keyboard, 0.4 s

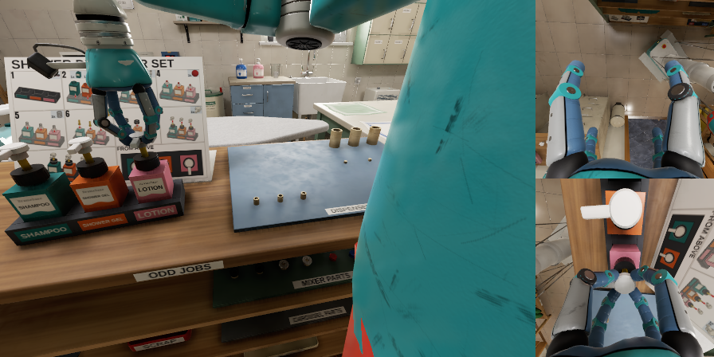R -218 123 346, 0 100 0, 46 0 89, 23, tips 0 -20 122, 20 0 122, 0 17 122, -17 0 122. L -456 -46 -141, 0 100 0, 53 0 85, 126, tips 0 73 123, 73 0 123, 0 -73 123, -73 0 123. Base. Head -58 31. Camera 277, 0 52 86, 100 0 0

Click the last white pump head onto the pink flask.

R> r1 x5 thumb 0 -22 12 index 30 4 19 middle 0 30 20 ring -30 0 19
